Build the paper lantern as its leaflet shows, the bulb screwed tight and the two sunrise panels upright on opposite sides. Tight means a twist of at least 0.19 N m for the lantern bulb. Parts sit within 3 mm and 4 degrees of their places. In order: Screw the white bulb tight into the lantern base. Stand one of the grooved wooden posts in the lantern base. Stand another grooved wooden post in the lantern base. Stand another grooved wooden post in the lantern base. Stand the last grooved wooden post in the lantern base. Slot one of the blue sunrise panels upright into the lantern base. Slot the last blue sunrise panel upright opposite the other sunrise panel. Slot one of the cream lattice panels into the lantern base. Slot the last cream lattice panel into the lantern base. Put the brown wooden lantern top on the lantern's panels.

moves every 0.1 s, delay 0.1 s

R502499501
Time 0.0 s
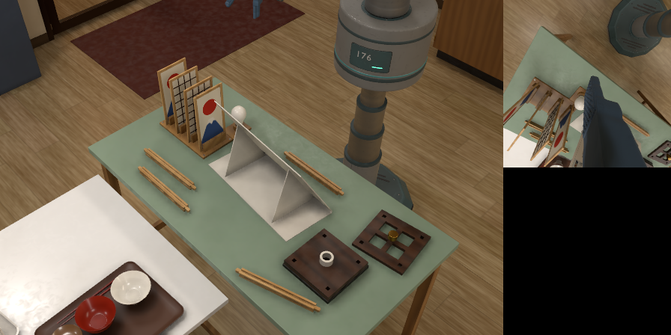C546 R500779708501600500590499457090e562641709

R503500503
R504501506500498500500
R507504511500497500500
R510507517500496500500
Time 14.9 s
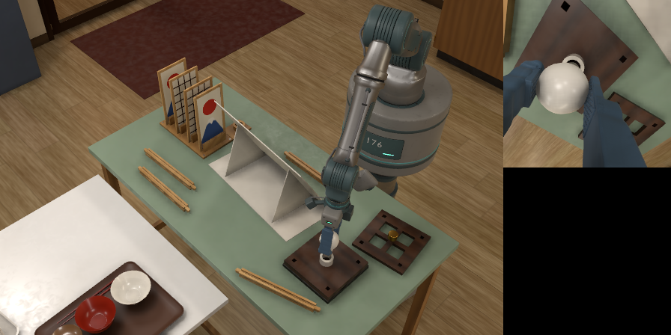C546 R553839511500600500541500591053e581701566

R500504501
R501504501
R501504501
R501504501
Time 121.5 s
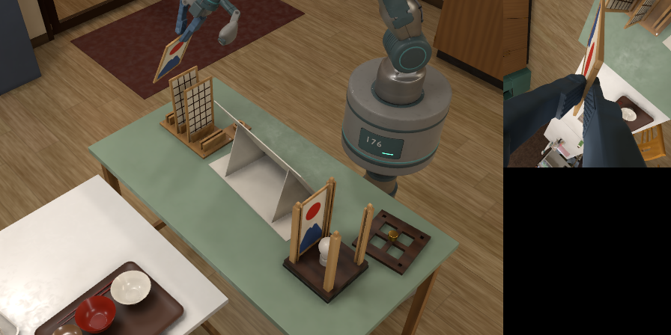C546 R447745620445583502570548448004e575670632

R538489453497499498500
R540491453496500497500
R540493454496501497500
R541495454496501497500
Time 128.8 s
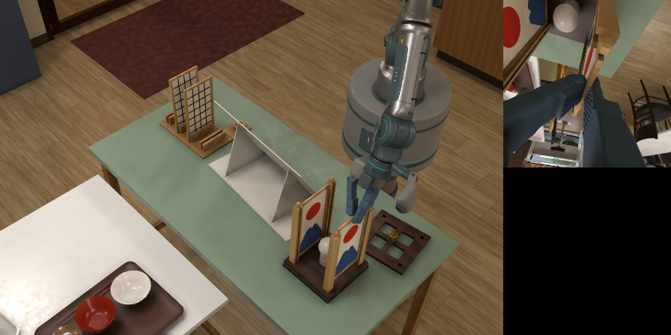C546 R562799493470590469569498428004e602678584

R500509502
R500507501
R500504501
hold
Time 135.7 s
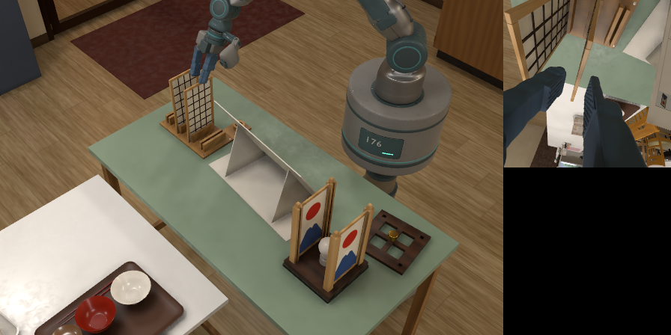C546 R454804644467590473568502426028e550687650

R498509504
R497505505
hold
hold
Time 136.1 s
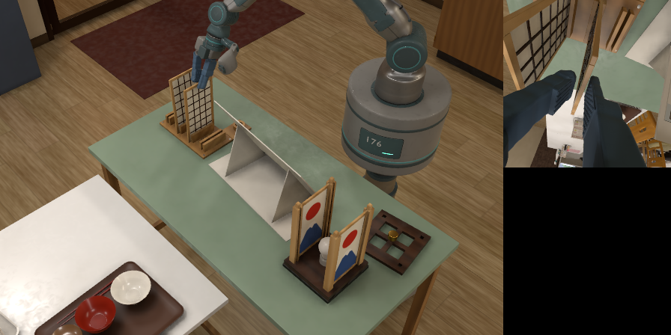C546 R453808645467590472568502426016e548689651

hold
R502499500500500501484
R501499501
hold
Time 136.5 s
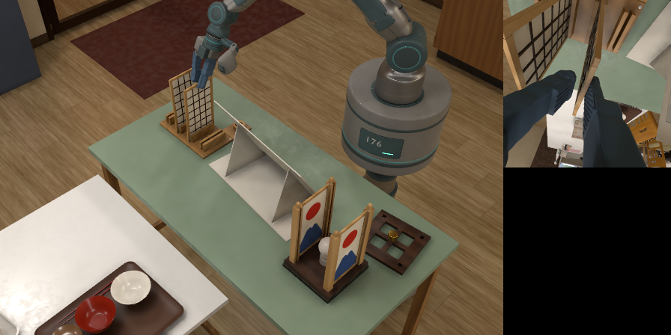C546 R453808645467590472568503426014e548689651

R501498501500500500500
hold
hold
R502492501
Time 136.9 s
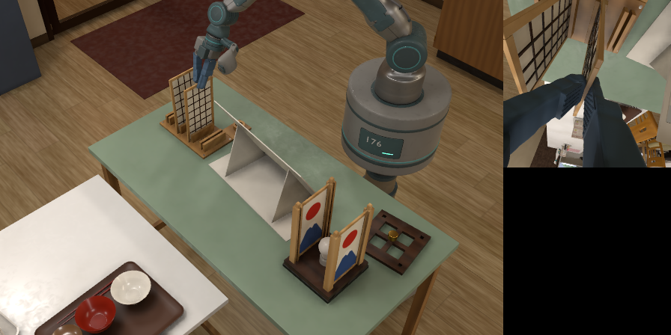C546 R453808645467590472568502427004e548689651

R502483501
R502472500
R501464498
R501458489502496502500
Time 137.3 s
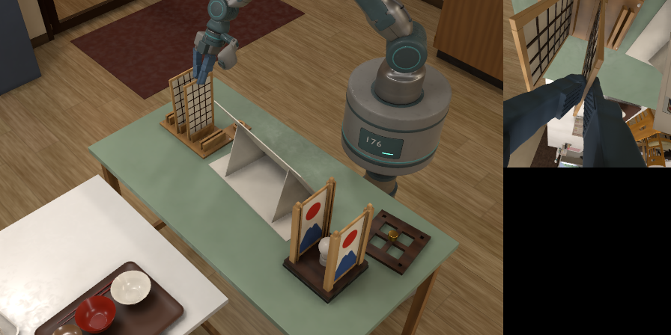C546 R453802645467590472568502427004e551687650

R502457476503491504500
R504459461503487505500
R505463452504485506500
R509466448504483506500
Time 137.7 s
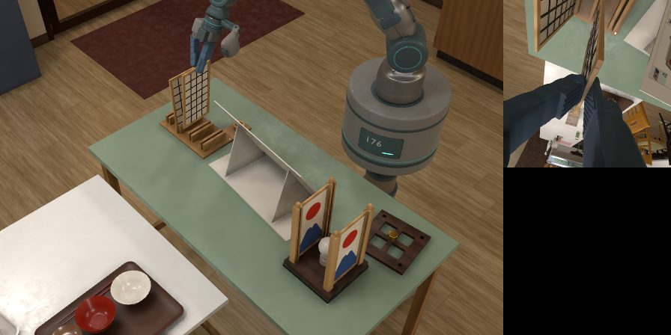C546 R453783633465589472577510437004e561678643

R513468448503482506500
R517469449502482505500
R521469450502483504500
R526470450502483503500
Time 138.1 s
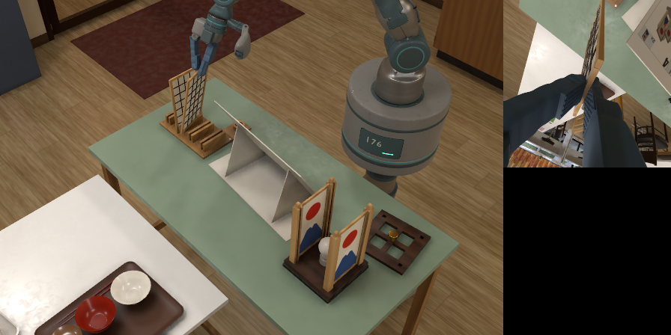C546 R457772613465588468588519457004e567674637

R529471451502483503500
R532472452501483502500
R535474454501484500500
R539477456501485499500
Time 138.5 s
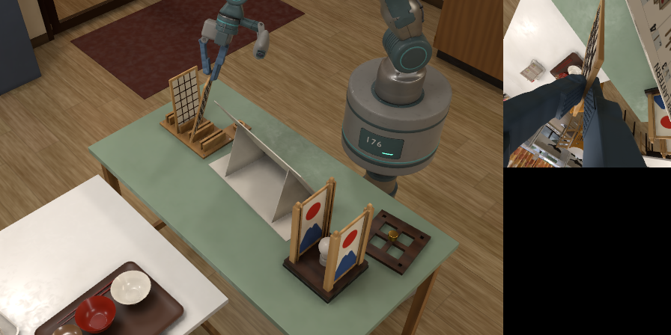C546 R469760592470588463595524480004e577670631

R542478456500485498500
R544479457500485497500
R545481459500485497500
R547483460500485496500
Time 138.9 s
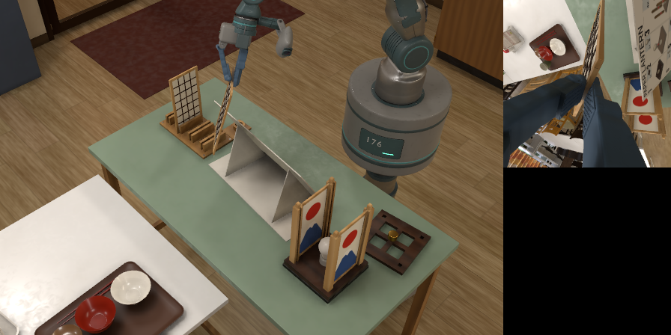C546 R485751573480589459597523502004e585667628

R549484461500486496500
R550484462500486495500
R551484463499486495500
R550484463499486495500
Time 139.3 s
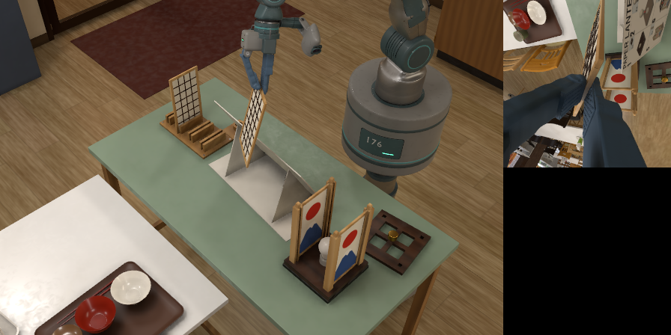C546 R508743553495590457595517525004e594665625

R550485463499486495500
R550486462499486495500
R550486462499486496500
R551486463499486496500
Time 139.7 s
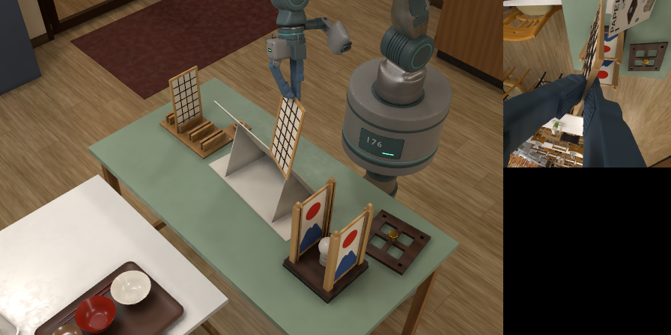C546 R526738539508590457590512542004e596664623

R552487464500486495500
R552490467501487494500
R550493471502488494500
R544498479504489495500
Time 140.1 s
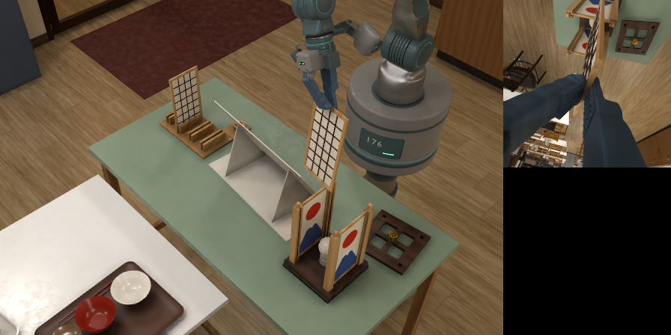C546 R547733524521590461581506559004e598665618

R536504486505492495500
R522509493503495497500
R510511498501498498500
R503506501
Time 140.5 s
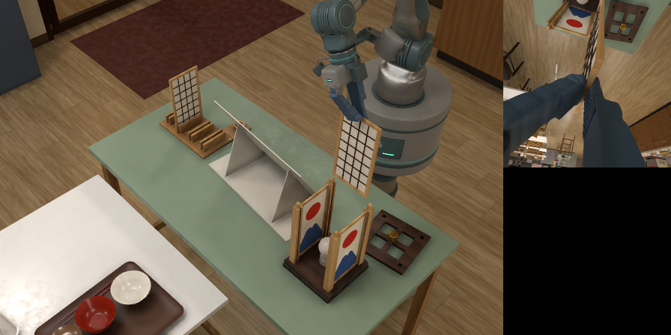C546 R562735516531590470573498569004e598666613

hold
hold
hold
R501500501
R500502501
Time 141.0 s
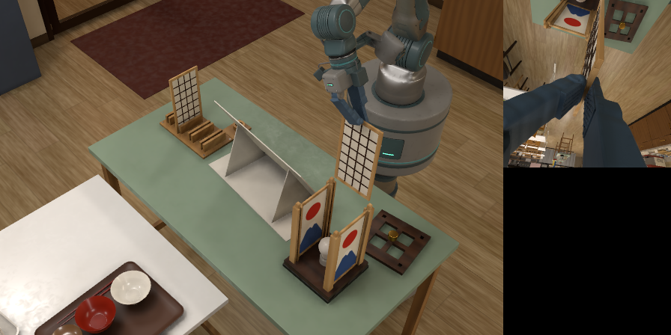C546 R562737516532590470573497569004e598666612

R500504502
R500505502
R501505502
R501505501
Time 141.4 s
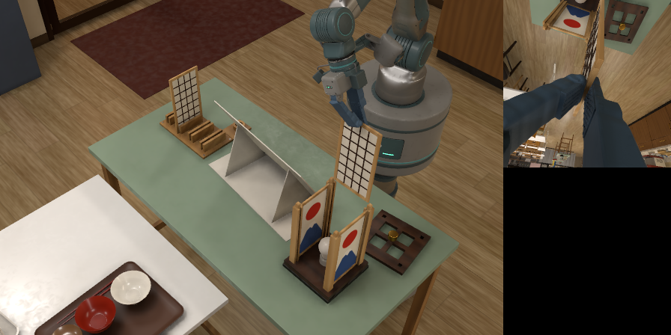C546 R562739517532590470572497569004e598666612

R501504501
R501504501
R501504501
R501504501
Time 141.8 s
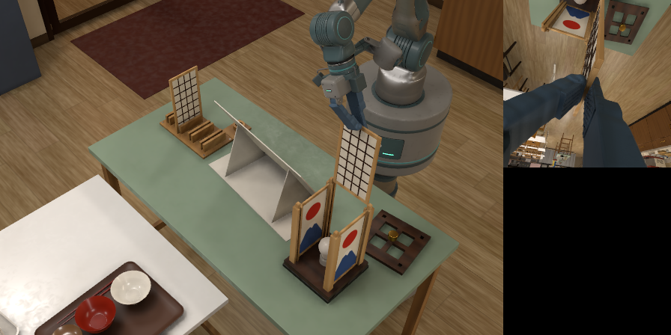C546 R562742517532590470573497569004e597667612

R501504501
R501504501
R501504501
R501502501
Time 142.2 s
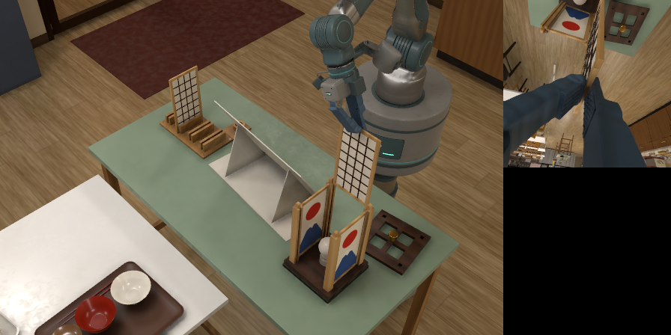C546 R562744517532590470573497569004e597667612

R501500501
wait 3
R500499501
R500499502
hold
hold
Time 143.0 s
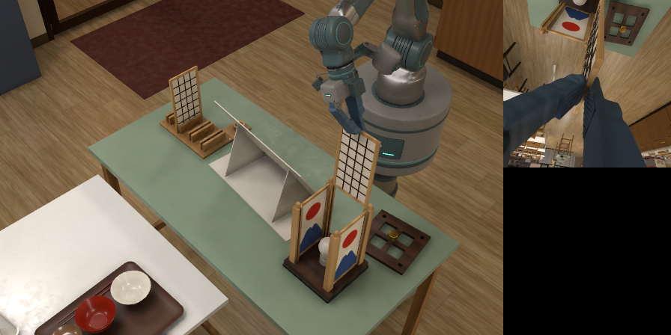C546 R562744517532590470573497569004e597667611

hold
R501506501
R501514501
R501524501
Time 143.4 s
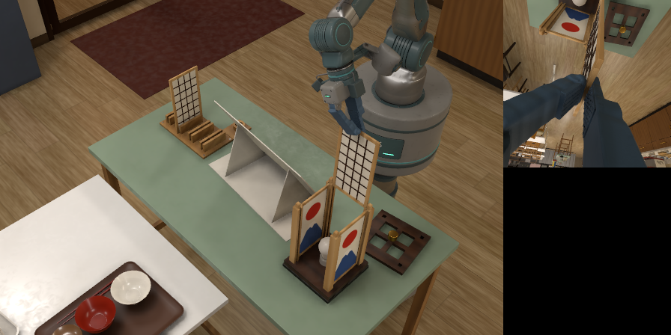C546 R562746517532590470572497569004e597667611

R501531501
R501537501
R501540501
R501542501
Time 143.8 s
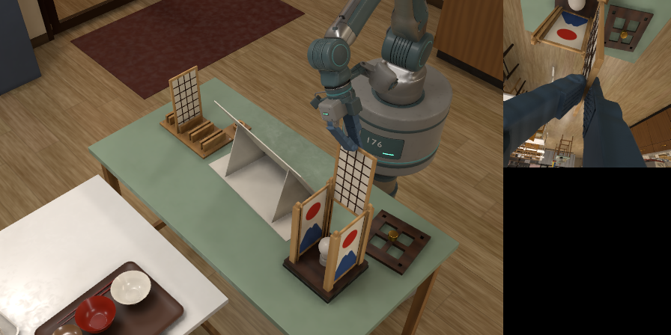C546 R562761517532590470572497569004e595668609

R501541501
R501541501
R501541501
R501542501
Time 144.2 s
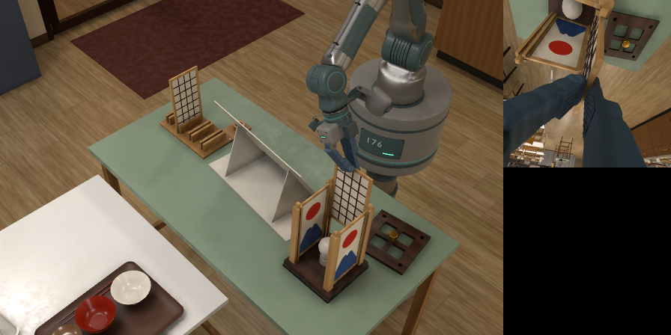C546 R562779517532590470572497569004e591671603

R501541501
R501536501
R501529502
R501521502
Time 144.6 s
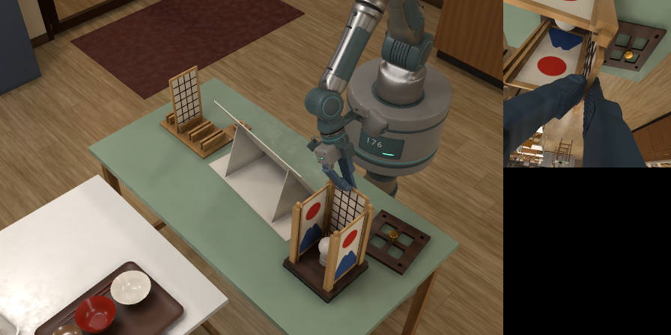C546 R562796517532590470572497569004e585676596

R501515502
R500509501
R501507500501500500500
hold
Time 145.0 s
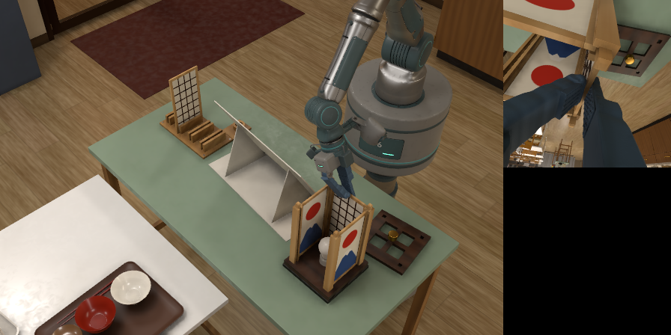C546 R562803517532590470573497569004e583678593

R501500501
hold
R501500501
R501499501500500500500
hold
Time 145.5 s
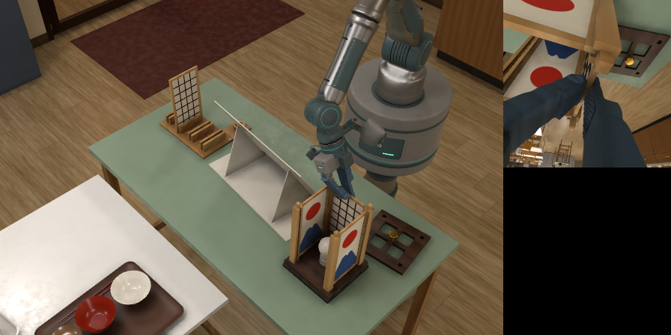C546 R562803517532590471573497569004e583679592

hold
hold
R501499501500500500516
hold
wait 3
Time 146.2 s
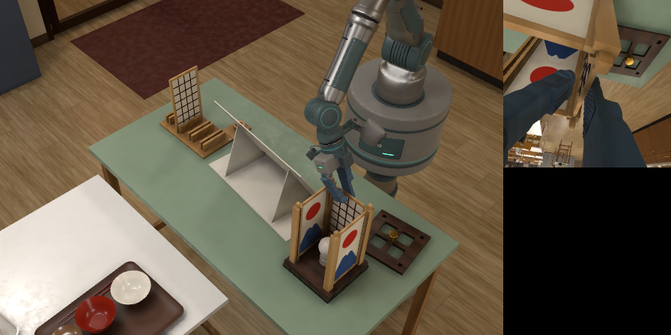C546 R562803517532590471573497569022e583679592

R502499501
R503499502
hold
hold
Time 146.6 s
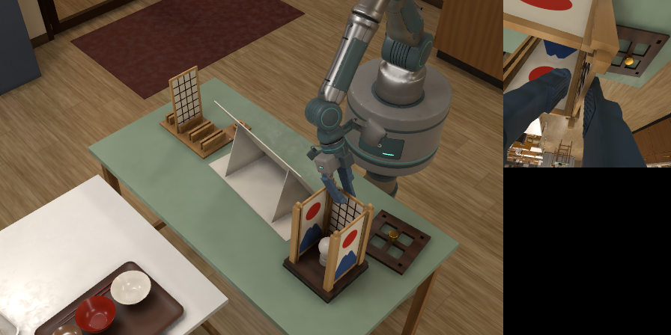C546 R563803518532590471573497569022e583679592

R501499501
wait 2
R501494502
R502487502
R503477503
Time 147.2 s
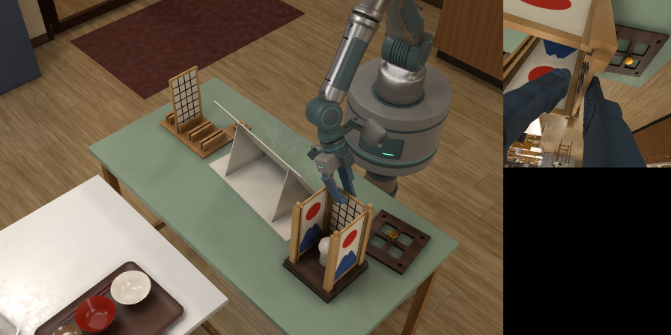C546 R563803518532590471573497569022e583678593

R502468503
R493465511500503501500
R482468522499508500500
R471479534498512500500
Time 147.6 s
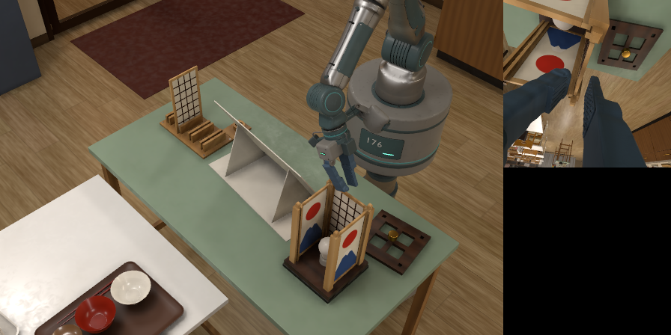C546 R562791520531590470574497567022e587674599

R463492541498515500500
R459500544499517500500
R458503544499517501504
R458502544499517501500
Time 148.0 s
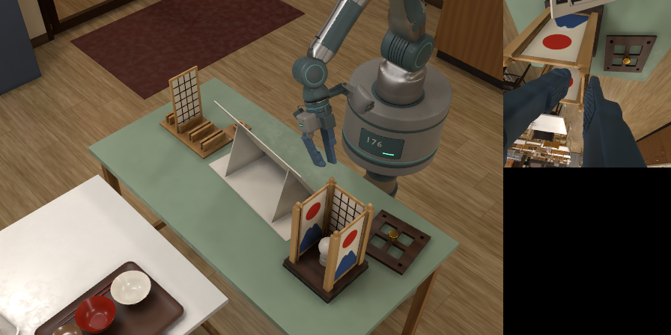C546 R545786538523589461588499548022e587669614

R459502544499517501500
R458501544499516501500
R458501545500516501500
R458501545500516501500
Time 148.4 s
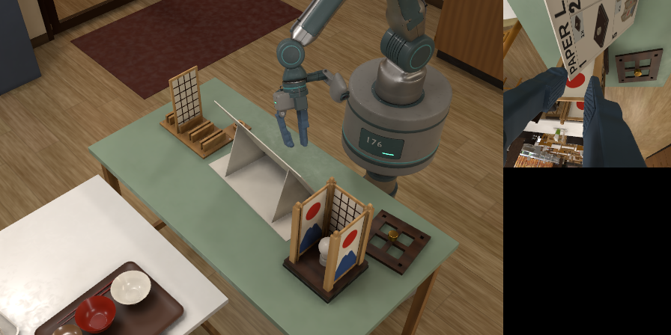C546 R529787554513588455596500528026e584668620

R459501544500516501500
R459501545501516500500
R459502545501516500500
R459502546501516500500
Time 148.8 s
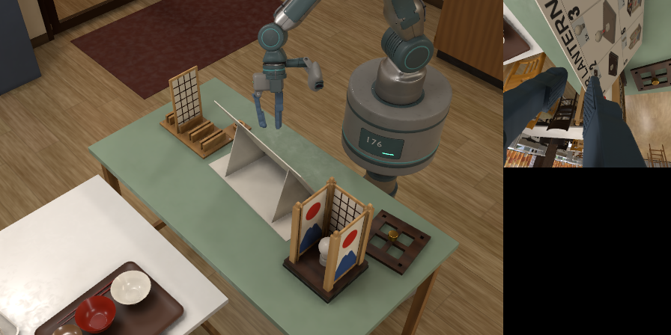C546 R512787573502588452600500505026e580669626

R459502546501515500500
R460503547501515500500
R461503547500515500504
R461503547500515499500
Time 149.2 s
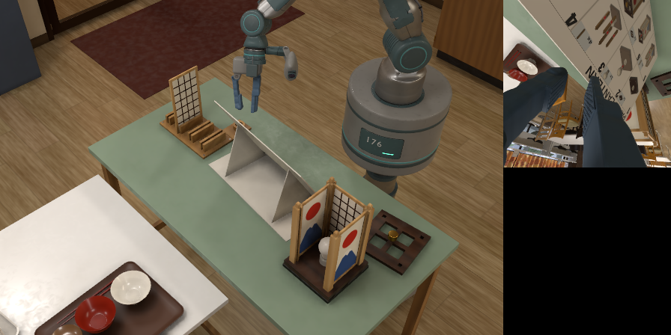C546 R494789593493588453599499483026e572672633

R462504548501514499500
R462505548501514499500
R462504548501514500500
R462504548501514500500
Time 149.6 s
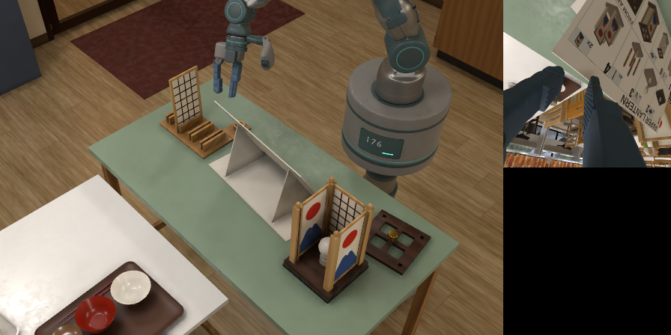C546 R478791613485588455593496463030e564676640

R462505548501514499500
R462505549501514499503
R463504549501514500500
R465502548501513501500
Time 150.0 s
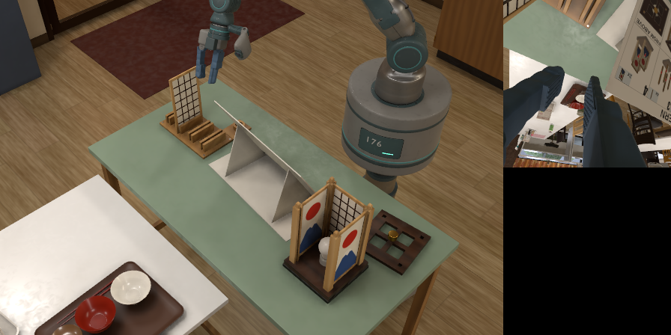C546 R461793634479589459583495445030e555683648

R467501546501512501495
R472501540502511501500
R477503533502509501500
R485505522501506501500
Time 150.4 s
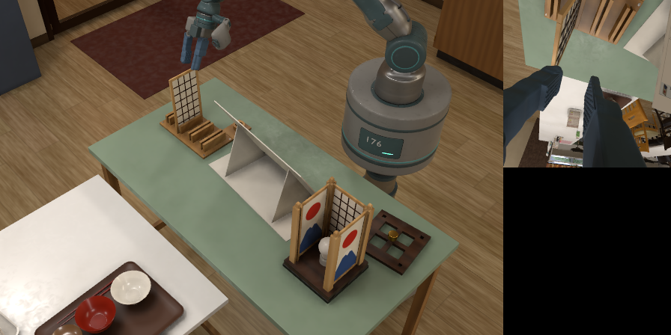C546 R447794653472589465572495431028e547691656

R492507513501504501500
R498505505
hold
hold
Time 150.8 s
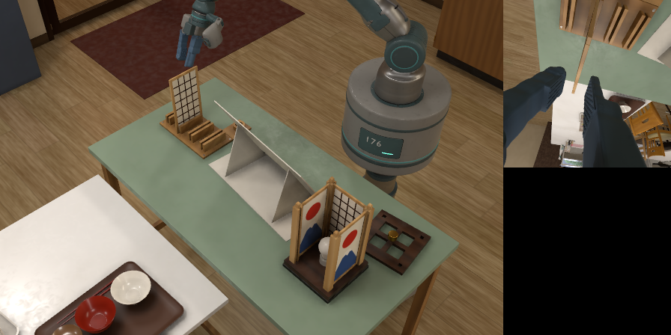C546 R443797660470590468568497427028e545694658

hold
R499503498
R498508497
R498515497
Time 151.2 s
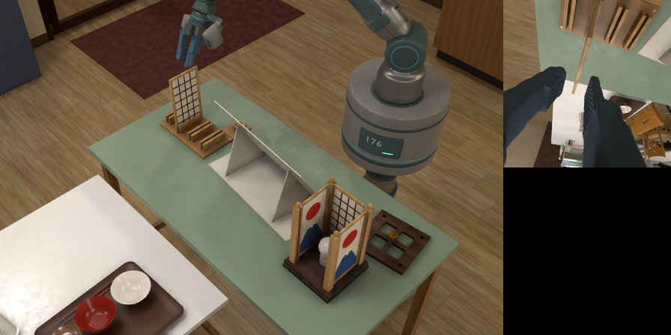C546 R442797659469590468568497427028e544695658

R498518498500500500495
R499518500
R499514502499500501488
R498509504
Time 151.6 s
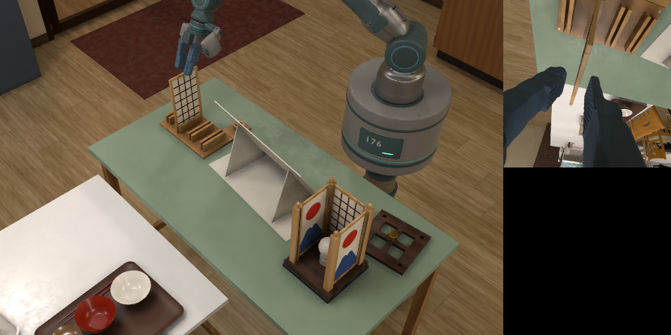C546 R441805658470590468568497427024e541699658

R498505505500500500500
R498501504
R500499502
hold
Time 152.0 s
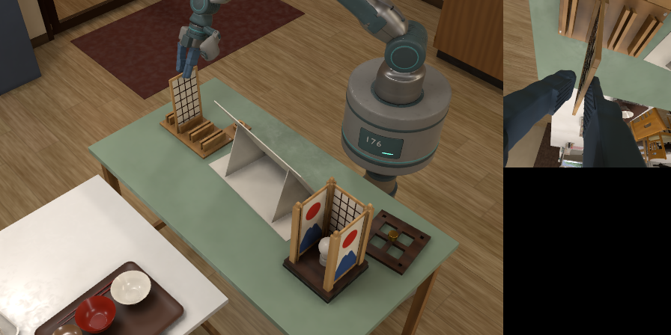C546 R439808660470590467568496427016e539701660

R502498500500500501484
hold
R502499500500500500500
hold
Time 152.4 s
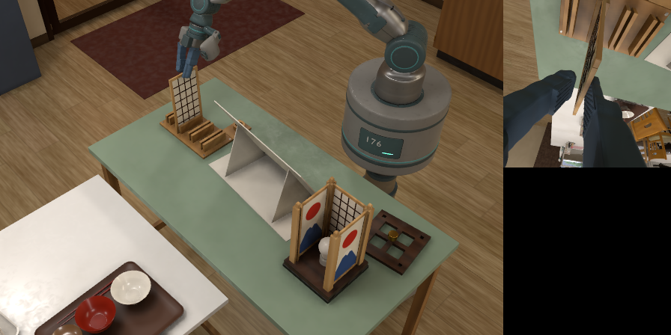C546 R440808660469589468568497427006e539701660

hold
R501498501
hold
hold
R501492501
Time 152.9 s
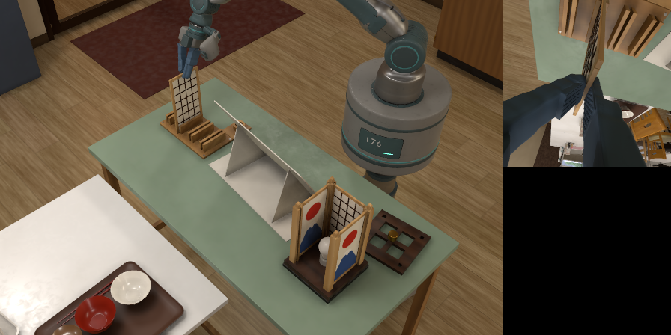C546 R440808660470589467568496427004e539701660

R501483501
R502471501
R503464498
R504461485501497501500
